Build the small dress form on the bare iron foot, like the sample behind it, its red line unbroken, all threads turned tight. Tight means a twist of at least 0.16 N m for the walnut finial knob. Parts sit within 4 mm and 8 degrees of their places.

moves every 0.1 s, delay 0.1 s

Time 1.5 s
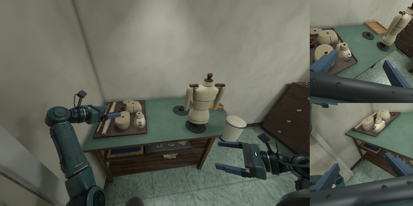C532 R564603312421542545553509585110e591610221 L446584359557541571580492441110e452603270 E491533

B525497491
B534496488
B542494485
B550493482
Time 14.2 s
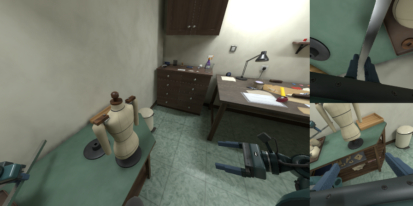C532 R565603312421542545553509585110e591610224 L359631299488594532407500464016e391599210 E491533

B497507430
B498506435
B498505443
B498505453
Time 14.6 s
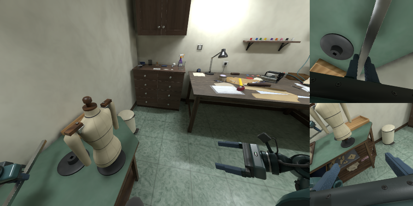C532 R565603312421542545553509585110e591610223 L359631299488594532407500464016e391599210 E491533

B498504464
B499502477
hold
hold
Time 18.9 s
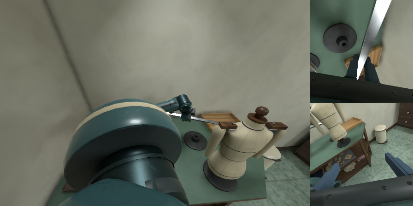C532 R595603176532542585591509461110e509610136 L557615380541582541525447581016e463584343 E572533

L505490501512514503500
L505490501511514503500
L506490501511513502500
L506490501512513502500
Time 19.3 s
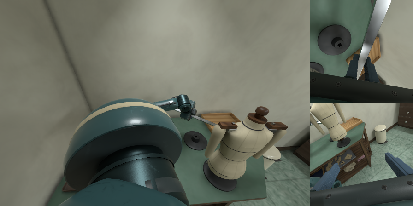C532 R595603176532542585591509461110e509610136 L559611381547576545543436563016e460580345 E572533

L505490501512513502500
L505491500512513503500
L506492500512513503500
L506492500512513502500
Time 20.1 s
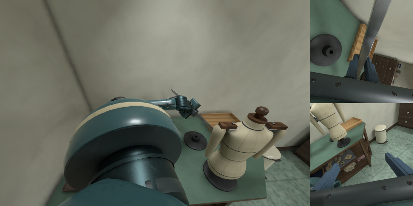C532 R595603176532542585591509461110e509610136 L565604381561562549565425513016e457572347 E572533

L505494499513512502500
L506494498513513502500
L506495498512513502500
L506496499512512502500
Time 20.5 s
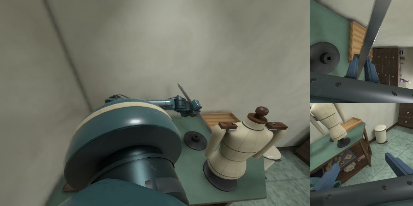C532 R595603176532542585591509461110e509610136 L567602381569555547568428485016e455569347 E572533

L505496499513512502500
L505496498513512502500
L505496497513512502500
L505497497513513502500
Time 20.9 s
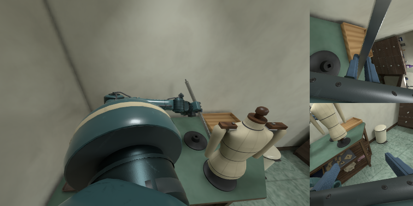C532 R595603176532542585591509461110e509610136 L570601380575549544565436459016e454566348 E572533

L505498497512513502500
L505498497512512501500
L505498497513512501500
L504499497513512502500
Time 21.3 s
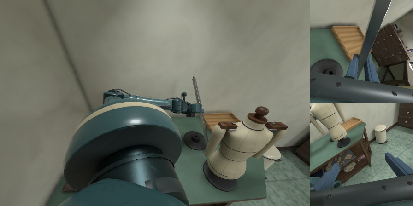C532 R595603176532542585591509461110e509610136 L572600379582543538556448436016e454562349 E572533

L504499497513512502500
L504499497513512501500
L503499497513512501500
L503500497513512501500
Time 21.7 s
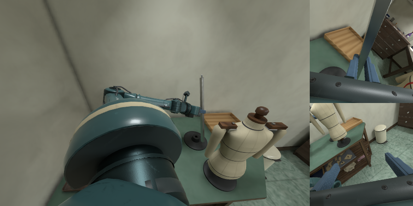C532 R595603176532542585591509461110e509610136 L574600378587538530544465417016e454559350 E572533

L503500497513512501500
L503501497513512502500
L503501497513512501500
L502501497512512501500
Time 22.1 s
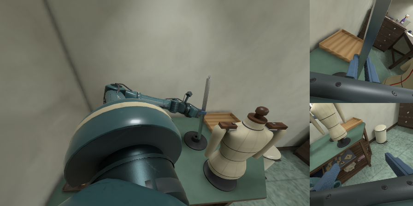C532 R595603176532542585591509461110e509610136 L575600376591535520527484405016e455556351 E572533

L502501497510510501500
L502502498508507501500
L501500499505504500500
hold
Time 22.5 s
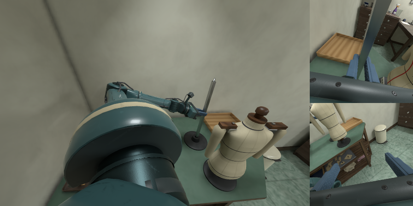C532 R595603176532542585591509461110e509610136 L576601375593534513514499401016e457555352 E572533

hold
hold
L502505504
L504510508499500499500
L503512507
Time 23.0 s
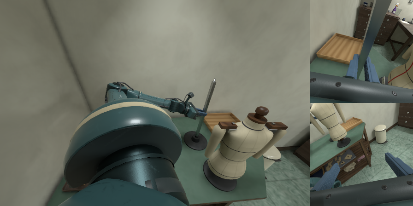C532 R595603176532542585591509461110e509610136 L577602376593534513514499401016e458556352 E572533

L501512502
L500511500500499500500
L500509500
L500505500
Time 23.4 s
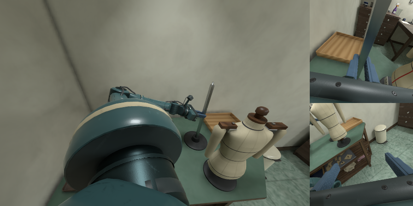C532 R595603176532542585591509461110e509610136 L578608378593534513514498401016e459561352 E572533

hold
hold
L500499499
hold
hold
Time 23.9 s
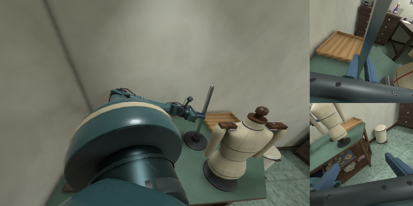C532 R595603176532542585591509461110e509610136 L578609378593534513514499401016e459562352 E572533

L500504500
L500510499
L500512499
L500511500
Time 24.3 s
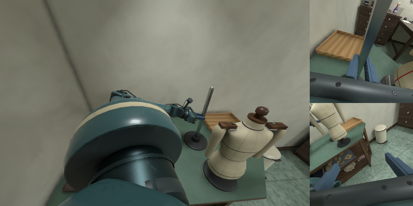C532 R595603176532542585591509461110e509610136 L578612378593534513514499401016e460564351 E572533

L500506500
hold
hold
L500500500500500500525
hold
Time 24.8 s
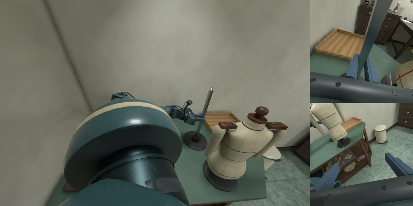C532 R595603176532542585591509461110e509610136 L578614378593534513514499401016e460567350 E572533

hold
hold
hold
hold
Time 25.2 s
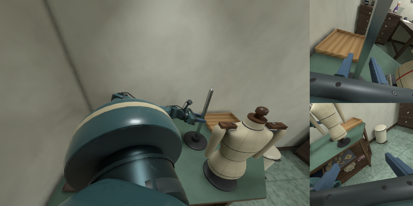C532 R595603176532542585591509461110e509610136 L578614378593533513514499401041e460567350 E572533

hold
hold
hold
hold
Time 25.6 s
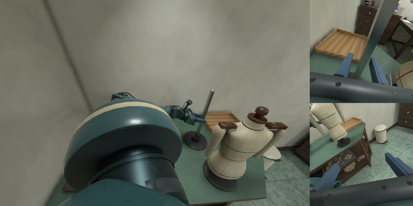C532 R595603176532542585591509461110e509610136 L578614378593534513514499401041e460567350 E572533

L487495498
L474490497
L472483498
L477475501
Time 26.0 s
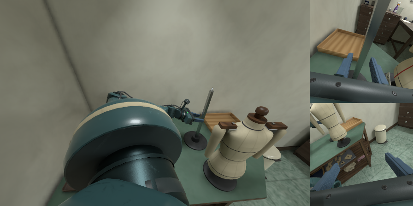C532 R595603176532542585591509461110e509610136 L572612377593534513514499401041e455564349 E572533

L482471502e482478495
L487474501e484488493
L491479502e487499492
L493481503e488505491
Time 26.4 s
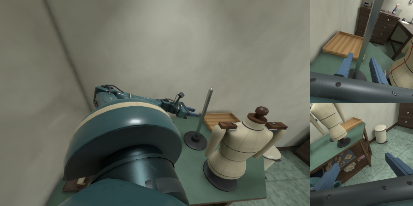C532 R595603176532542585591509461110e509610136 L563601377593534513514499401041e446556346 E572533

L493482503500500500500e491506492
L492480503e491505492
L489470504e487505489
L484459505e486506487
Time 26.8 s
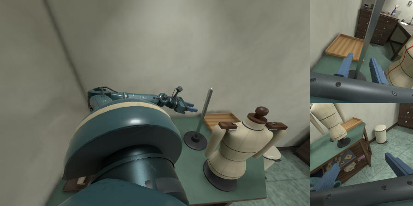C532 R595603176532542585592509461110e509610136 L560592379593534513514499401041e441558342 E572533

L482453506e488510487
L482452506e492517488
L482452506e499520492
L482453506e506521497
